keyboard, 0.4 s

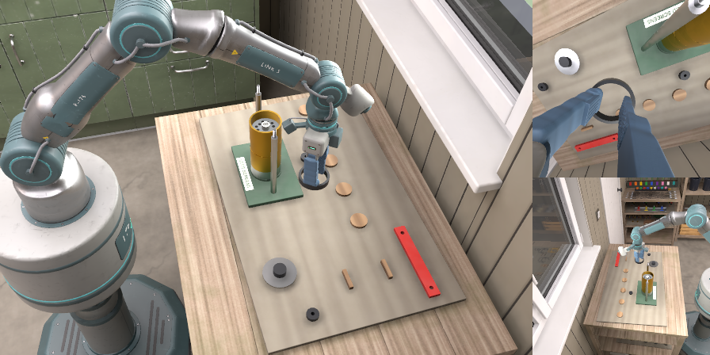R 119 989 854, -1 100 -4, 39 4 92, 31. Base. Camera 1182, 0 77 64, 100 0 0

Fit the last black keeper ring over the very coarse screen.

> a26 r35 w83 k2 j1 z6
